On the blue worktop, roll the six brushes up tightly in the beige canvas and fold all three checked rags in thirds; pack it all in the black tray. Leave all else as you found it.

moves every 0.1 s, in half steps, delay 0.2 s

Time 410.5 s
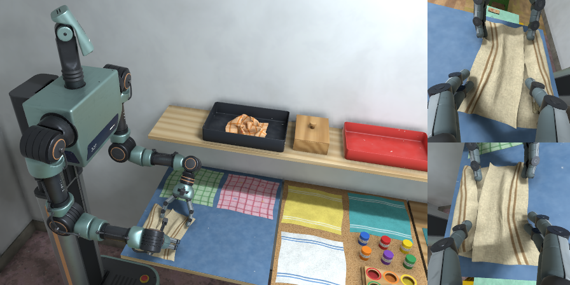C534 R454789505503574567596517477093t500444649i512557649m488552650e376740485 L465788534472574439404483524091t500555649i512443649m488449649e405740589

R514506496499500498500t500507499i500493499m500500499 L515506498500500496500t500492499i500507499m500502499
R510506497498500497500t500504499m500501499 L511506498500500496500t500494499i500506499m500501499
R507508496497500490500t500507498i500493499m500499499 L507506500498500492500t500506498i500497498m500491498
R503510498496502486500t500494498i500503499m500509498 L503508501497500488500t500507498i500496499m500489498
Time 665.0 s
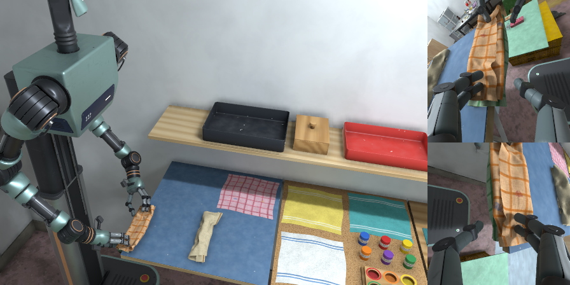C534 R412796506558572539581445480053t500464645i512535646m488535647e329693495 L423796552522558422420556520053t500536646i512465647m488466647e365698608

R516504495m500501500 L518502494501500506500t500502500
R517502497503500505500t500497500i500503500m500501500 L516502495501500506500t500503500i500497500m500498500
R517502497503500505500 L516502495501500506500
R516502495501500506500t500497500i500503500m500501500 L516502495t500503500i500497500m500498501
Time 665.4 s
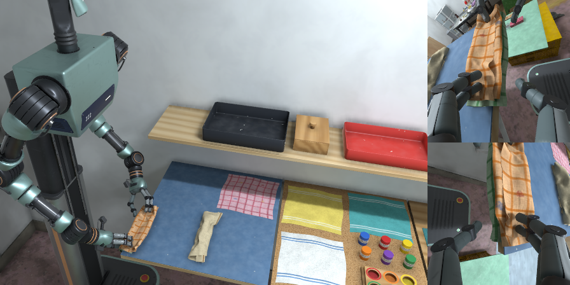C534 R414796505556573539583448480059t500461645i512537646m488538646e331694494 L426796551520560422418554520058t500538646i512463647m488463646e367699608

R514502496t500498500m500501500 L516502495502500503500
R515502498500500504500t500498500i500503500m500502500 L517502497503500505500t500502500i500497500m500498501
R515502498503500505500m500502501 L514502496i500498500m500499500
R514502496t500498500i500502500m500502501 L514502496500500504500t500502500i500498500m500498500
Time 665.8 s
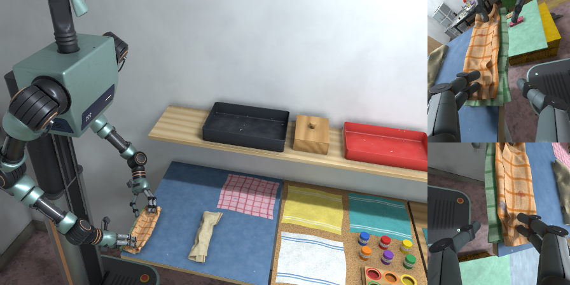C534 R417796504554574539584450480064t500459645i512540646m488540646e333695494 L428796551519561423417552521064t500541646i512460647m488459647e368700607

R511504496500500504500 L512502497
R511502498t500498500i500501500m500501500 L512502497500500504500t500502500
R509502499i500501500 L510502497i500499500m500501500
R506502499m500499500
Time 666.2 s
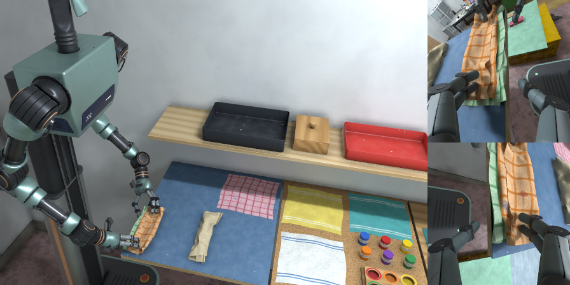C534 R420796504552575540585452479068t500457645i512541646m488544647e335697494 L431797550517561423416550521068t500543646i512459647m488456647e370701607

Rm500498500
Lm500503500
R503502501501500502500m500497500 L502500499
hold
Lm500503500
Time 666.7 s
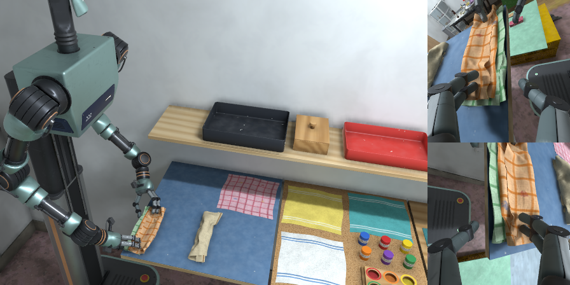C534 R420797504552575540585452479069t500457645i512542646m488544646e335697493 L431797550517561423416550521069t500543646i512458647m488456647e371701607

Rt500503500i500497500m500495500 Lt500497500i500503500m500504500
R498502501500500496500t500504500m500497500 L500504500499500494500i500502500m500502500
R498504501497500488500t500502500 L500504500497500488500t500493500i500506500m500506500
R497506502496500481500t500505500i500495500m500495500 L497504499496500481500t500495500m500505500
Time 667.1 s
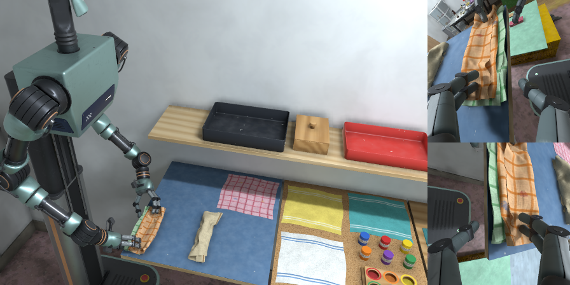C534 R421797504554574540584450479066t500458645i512540646m488543646e335697494 L432797550518561423417552521066t500542646i512460647m488457647e371701607

R494504501494500478500t500505500i500495500m500491500 L496504500494500478500t500495500i500505500m500508500
R494504501493500476500t500505500i500495500m500489500 L491504501493500476500t500495500i500505500m500505500
R494504501495500475500t500505500i500495500m500493500 L494504501494500473500t500495500i500505500m500508500
R494504501496500477500t500505500i500495500m500495500 L494504501495498475500t500495500i500505500m500506500
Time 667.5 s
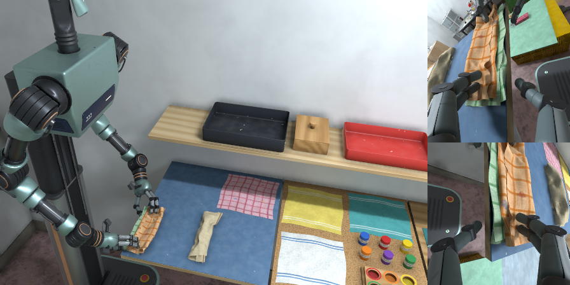C534 R420797504565566537575437482056t500463646i512536646m488538646e334696494 L431797550527554420426565519055t500536646i512465647m488461647e370701607

R494502501494500478500t500505500i500495500m500495500 L494502501494500478500t500495500i500505500m500508500
R494502501495500480500t500505500i500495500m500495500 L494502501495500480500t500495500i500505500m500505500
R494502501494500482500t500505500i500495500m500495500 L497502502495500480500t500495500i500505500m500505500
R496500500495500484500t500505500i500495500m500495500 L496500500496500481500i500505500m500505500
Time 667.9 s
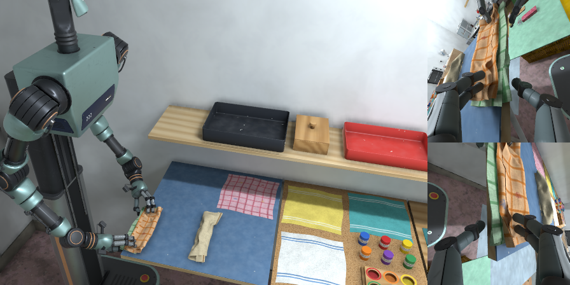C534 R419798504575556535564425484046t500469646i512530646m488534647e335697493 L430798550536545418439577515044t500530646i512470647m488467647e372702606

R496500500496500486500m500495500 L496500500496500486500i500503500m500506500
R497500499497500490500m500495500 L496500500498500492500m500506500
Rm500495500 Lt500496499i500502499m500503499
Rt500504499i500498499m500497499 Lt500499500i500501500m500504500
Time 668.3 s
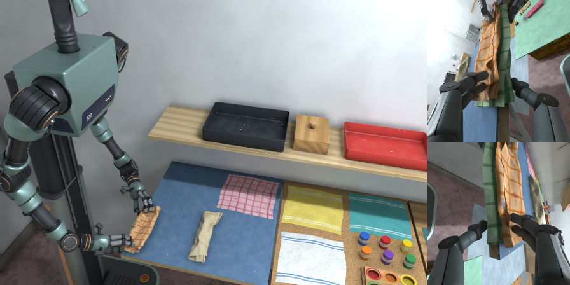C534 R418798504580549533556418486037t500473646i512526646m488530647e336698492 L429798551541538417447584513036t500526646i512475647m488472647e374703606

Rt500508498i500495499m500495499 Lm500504499
R500500500t500498500i500502500m500498500 Lt500503500i500498500m500503499
R501498497502498508500m500498500 L499502498500502500500i500498500m500503499
R500496493504498519500t500494500i500506501m500499500 L495504496499504503500t500504500i500496500m500501499
R498496489504498523500t500495500 L493504492t500502500
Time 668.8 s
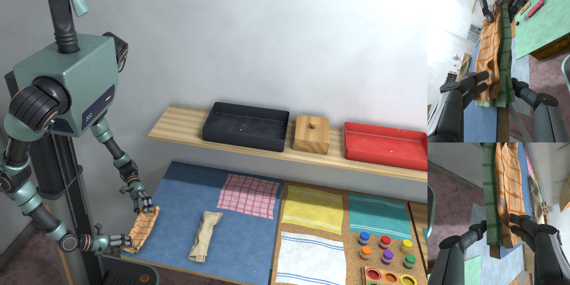C534 R418798504580550533556418486035t500474645i512524646m488529647e336698492 L429798551541538417447584513036t500527646i512475646m488473647e374703605

R497498488504496523500t500496500i500504500m500501500 L494502490498502504500t500503500i500497500m500500499
R501498486504496523500i500503500 L494502490498504504500t500502500i500498500m500501500
R503496485502496524500t500497500i500504500m500502499 L494502490t500503500i500497500m500500499
R504496484502494524500m500502499 L493504488499504503500m500501500
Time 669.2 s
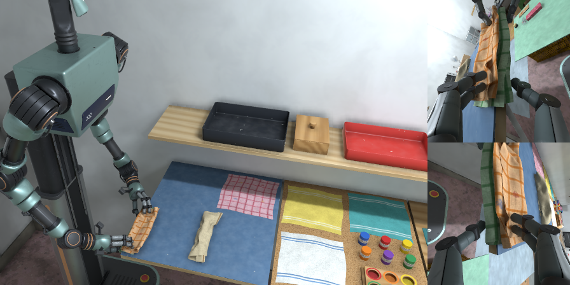C534 R417797502570561537569429486044t500468645i512529647m488531647e333696491 L427798549538538416446583513042t500530646i512471646m488470646e375703605

R506498483501492522500t500497500i500504500m500502499 L492504486498504504500t500503500i500496500m500499500
R506498483502492520500t500497500i500504500m500503500 L493502488
R504498484502492520500t500496500i500504500m500503500 L493502488499502503500i500498500
R506498483500492516500t500496500i500504500m500504500 L493502488499504503500
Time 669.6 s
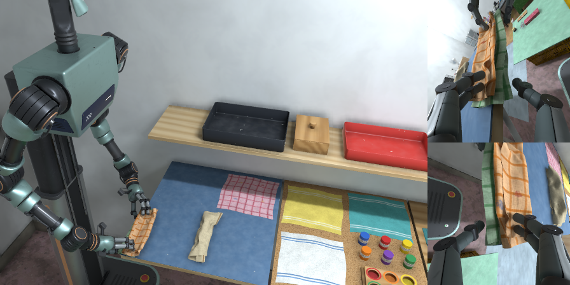C534 R418797499558571541580441489051t500466645i512533647m488535646e333696488 L425799547535537414445583513048t500533646i512468646m488466646e375704603

R507500484499492514500t500496500i500504500m500504500 L493502488498504501500m500503500
R508500486499490514500t500495500i500505500m500505500 L494502490497504499500
R508500486498490513500 L497500490497504499500m500505500
R511500487499490510500t500495500i500505500m500505501 L498500492497504499500
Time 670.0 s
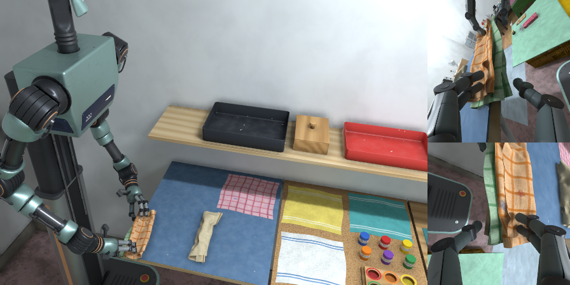C534 R418796496546577544587451494061t500461645i512537646m488541646e335698484 L423799544533537413445582514051t500534646i512467646m488464647e376704602

R512500489500490507500i500504500 L496500493
R513500490499490505500t500497500 L496502493498502501500m500506499
R513502490498490504500t500498500i500502500m500501500 L496502493497504499500
R516502488497488499500 L498500492497504499500
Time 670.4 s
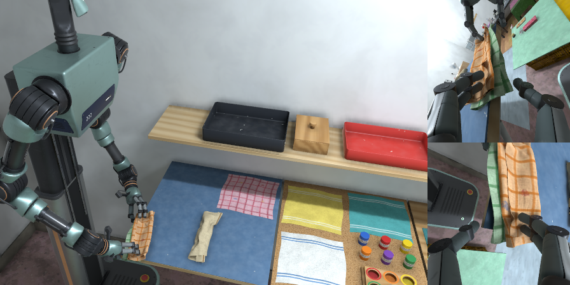C534 R420796493538580546590456502071t500456645i512542647m488547647e339700481 L423799542532535412446583514050t500534646i512467646m488465647e378705601

R517502490499488498500t500501500i500499500m500498500 L499500494498504501500m500507499
R520502491500488496500t500503500i500498500m500498500 L496502493498504501500
R522504490499490491500t500507500i500494500m500495500 L496502493497504499500
R522504490499488487500t500502500i500498500m500497500 L495502491
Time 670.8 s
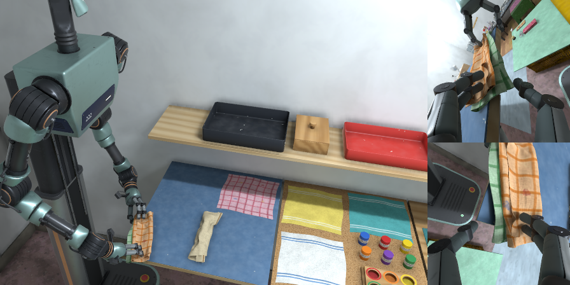C534 R423797490535581548589456510073t500455645i512543647m488548646e342702478 L422799541529533410447584513050t500534646i512467646m488466646e379705601

R523504491500486484500t500503500i500497500m500494500 L495502491498504501500m500507500
R524504490502486483500m500494500 L492502491498504501500
R526504489503486485500t500503500i500497500 L493502488497504499500
R526504489503486485500m500495500 L492502486m500508499
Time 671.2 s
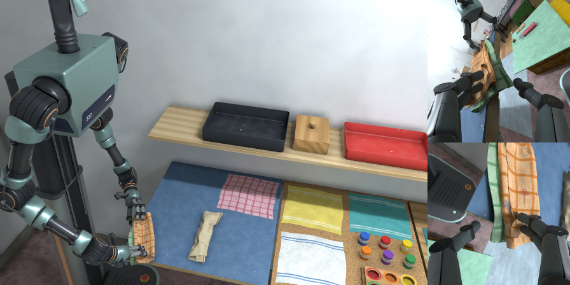C534 R428797488538577551582446519065t500459645i512539647m488544646e347704475 L421799539527531409447584513050t500534646i512467646m488466647e381706600

R524504490503486485500t500503500i500497500m500495501 L495502487
R524504490503486485500m500495501 L494502485m500509499
R524504490504486484500t500503500i500497500m500495500 L494502485
R522504494505488485500m500495500 L495502487
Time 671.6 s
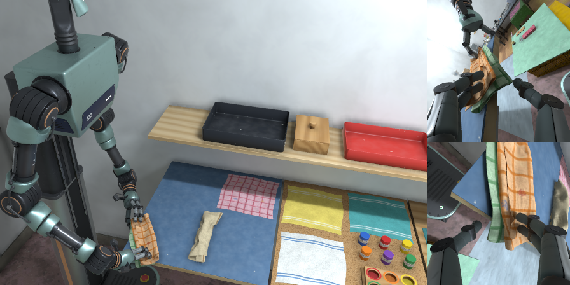C534 R434798486542571557573436526059t500462645i512537647m488540646e353706471 L419800536526530408448585513050t500534646i512467646m488466647e382706598

R520502495504490486500t500502500m500498500 L495502487500500500500
R514502496502494492500t500507499i500494499m500494499 L495502491m500509499
R510500497501496495500t500501500i500499500m500499500 L497502495
Rt500507499i500495499m500494499 L498502497m500510499
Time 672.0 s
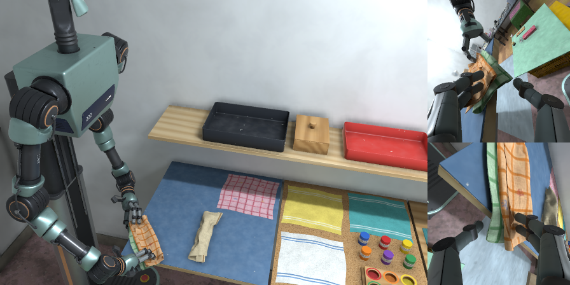C534 R438799485544564563563428529054t500465645i512534647m488537647e359707469 L418800533526529408449585512050t500534646i512467646m488466647e382706596

Rt500498500i500501500m500497500 L499502498502500499500
Rm500496500 Lm500510498
Rm500496501
hold
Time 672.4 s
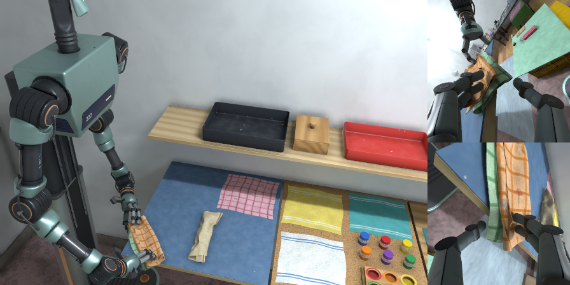C534 R439799485544563564561427530047t500469645i512531646m488535646e360707468 L418800533527529408449585513050t500534646i512467646m488466647e382706596

L500500500m500510498
Rm500495500
Re488510500 Lm500510499e480506505
Re481520499 Le465512507
Re477524500 Le458514508
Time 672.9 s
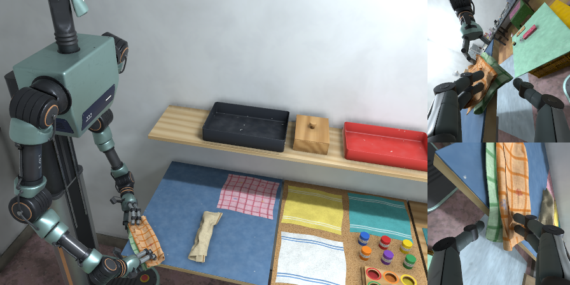C534 R439798485544563564561427530050t500466645i512532646m488534647e359708468 L418799533527530408449585513049t500534646i512467646m488467646e380707596

Rm500495499e478524499 Le463514508
Re480522498 Le469514506
Re486516499 L498502501e479512503
R498502501m500494499 Le489506502
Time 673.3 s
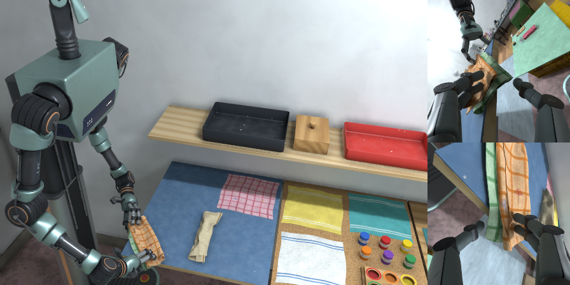C534 R439798485544563564561427530050t500466645i512533646m488534647e354713468 L418799533527530408449585513050t500534646i512467646m488467647e372710598

R498502501
hold
Rm500494499 Lm500511498
hold
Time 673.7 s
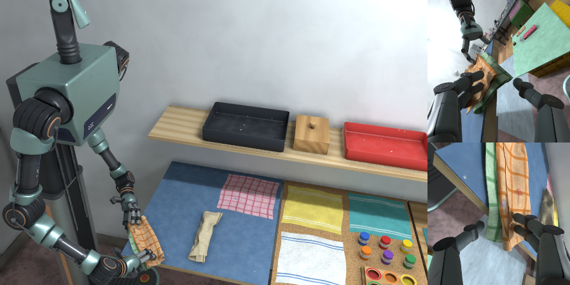C534 R439798485544563564561427530050t500466645i512533646m488534647e353714468 L418799533527530408449585513050t500534646i512467646m488467647e370710598

hold
Rm500494499
Rt500499500i500501500
R498504501498502497500 L501504502498500497500
R498506501497506490500 L503506501498500489500t500499500i500501500m500509499
R499508503498512485500 L503506501497500483500t500497500i500502500m500504500
R500508504499514482500m500495500 L504506500496500481500t500492498i500506499m500507499
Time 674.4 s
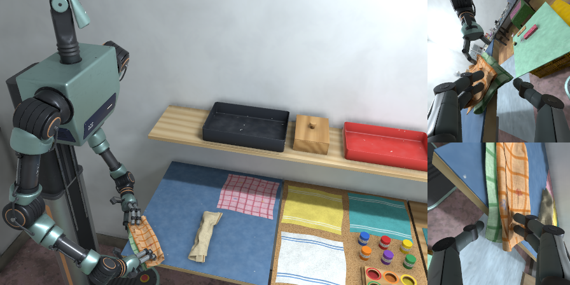C534 R439799485548562562559425530051t500466645i512533646m488534646e352714468 L418800533528527408453587512049t500534646i512467646m488467646e372711598

R501506506498516480500t500502500i500499500m500497500 L507504500496500481500t500499500i500501500m500501500
R501506506499518478500t500507499i500495499m500494499 L507500500494500482500t500494499i500505499m500507499
R500506504502516476500t500500501i500500501m500499500 L506498499495500484500t500498501i500503501m500500501
R500506504505514476500t500505500i500496500m500494500 L506498499497500483500t500496500i500504500m500499500
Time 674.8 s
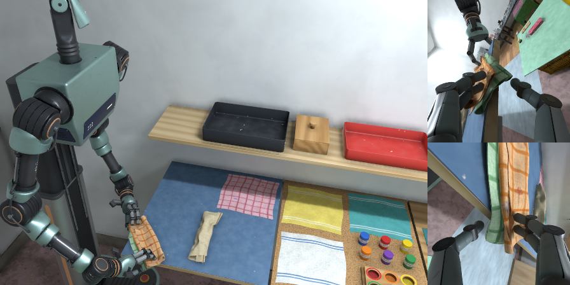C534 R440800486564554556549416524048t500468645i512532646m488533646e349713472 L419800532531520407466593508043t500529645i512471646m488468647e377713597

R499506503507512475500t500502501i500497501m500496500 L506498499496500486500t500496501i500504501m500498500
R497504502508510474500i500495500m500495500 L507496500496500486500t500496500i500505500
R493504500509512476500t500502500m500495500 L504494500496500486500t500496500i500505500
R493504500509514476500t500502500i500496500m500495500 L504494500496500486500t500495500i500505500
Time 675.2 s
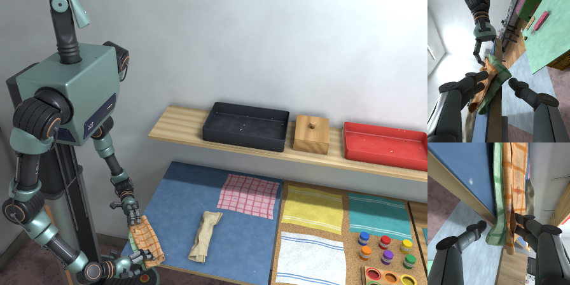C534 R440800486577537551534407516042t500471645i512530647m488532647e352714474 L420799532533514407477597506035t500524645i512476647m488467647e382715596

R488502500507514480500t500503500i500496500m500495500 L503494501498500489500t500495500i500505500
R486500496505512485500i500498499m500498499 L503496501499500494500t500495500i500505500
R485498497503510489500t500507498i500494498m500494498 L500496500t500496500i500505500
R486498499502510492500t500502500i500498500m500498500 L500494500t500499500i500501500m500502500
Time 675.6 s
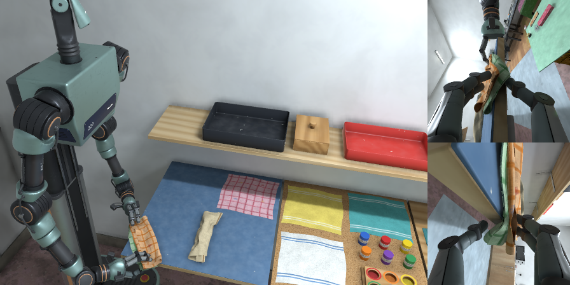C534 R438800486586523545521403508037t500474645i512528647m488529647e357716475 L421798532534510407484599504027t500518645i512481647m488467647e384716596

R486498499501510495500t500505499i500495500m500495500 L500494500500500504500t500494498i500504499m500506499
R487496498501510497500t500501501i500497501m500498501 L500496500501500506500t500489495i500508497m500511498
R490496499i500495500m500495500 L500496500500500504500t500484493i500512495m500514497
Rt500504499i500496499m500496499 Lt500485494i500510496
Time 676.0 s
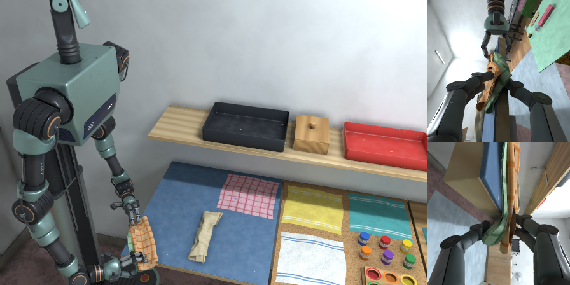C534 R435800485591518538518402505029t500478645i512525647m488524647e356716476 L421798532534511407482598505019t500515645i512486646m488472646e382715596

Rt500511496i500491497m500491497 Lt500485494i500507498m500507499
Rt500499500i500497499m500499500 L500496500500500500500t500484494i500505499
Ri500497500 Li500505499m500504500
Lt500484493i500506498m500505499
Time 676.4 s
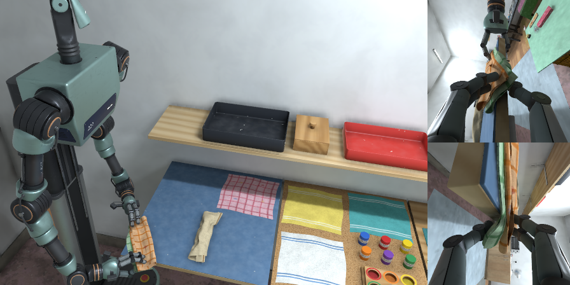C534 R435799485591518538517402505019t500485643i512523646m488519645e355715476 L421798532534512407481598505011t500514645i512492644m488480645e381715596

Rt500497501m500501501 Lt500483493
Ri500496500 Li500506498m500505499
Li500506498
Rm500499500 Lm500506499
R498498501500502500500t500502500i500496499m500497500 L499500498498500501500t500485494i500504499m500505499
R497496499499502503500t500507498i500492498m500493498 L499504498499500503500t500492497i500499500m500504500
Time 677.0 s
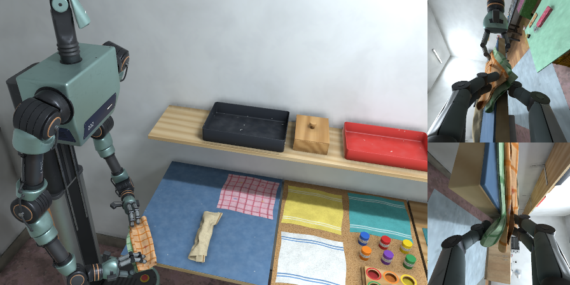C534 R435799485591518538517402505027t500478645i512523647m488522647e355715476 L421798532534512407481598506010t500514645i512493644m488481645e381715596

R497494499499502505500t500501500i500497499m500498499 L497506499502500511500t500507500i500487502m500498501
R500492500498500508500t500505499i500493498m500495499 L496506500504500519500i500489502m500500501
R500494500t500501501i500495500m500497501 L494506501506500522500t500513501i500484502m500497501
R502492499499500503500t500503501i500495500 L492506502506500522500t500508500m500499500
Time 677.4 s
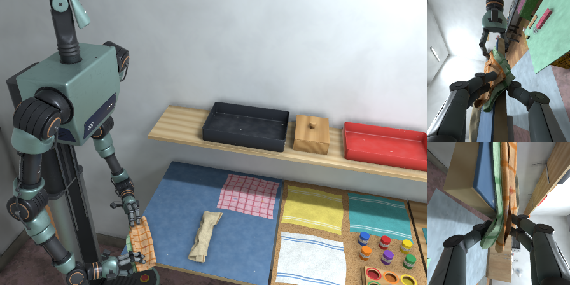C534 R434798485590522537521402505020t500482645i512520647m488518646e351714477 L421798532533515407474596506019t500517645i512484646m488478647e379714596

R503492501499502503500t500503501i500495500m500496500 L492506502506500522500t500508500i500490500m500496499
R501494502498500504500t500504501i500494500m500495500 L493504504506500522500i500497500
R498496501499500503500t500505500i500494500m500495500 L491504505506500522500t500508500i500494500m500494499
Rt500505500i500494500m500495500 L492504502507500519500t500504500i500498500m500498499
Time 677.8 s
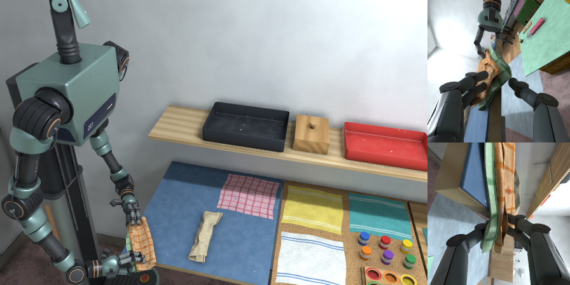C534 R434797485590524536524403506011t500486646i512515647m488513647e348713478 L419799532530523407459591510039t500527645i512473647m488470647e374712597

Rt500506500i500493500m500495500 L492504502506500518500t500508500i500492500m500493499
R499498498t500505500i500492499m500494500 L495502503504500514500t500503500i500498500m500500499
Rt500506500i500491499m500494500 L495502503503500510500t500506500i500493500m500496499
Rt500507499i500496498m500492499 L498502501501500506500
